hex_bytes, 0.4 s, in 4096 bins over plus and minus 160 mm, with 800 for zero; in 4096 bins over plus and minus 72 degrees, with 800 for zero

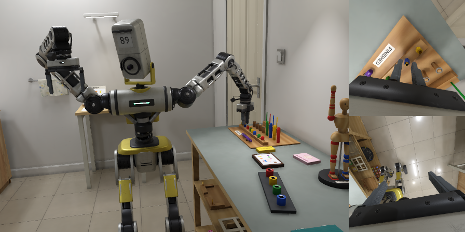R -432 162 1152, 0 100 0, -99 0 -13, 110. L 411 502 1745, 0 100 0, 79 0 62, 24. Base. Camera 559, -1 24 97, 100 5 0

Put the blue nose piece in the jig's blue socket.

8008008008008008000008027FE857800800800C7A800800800
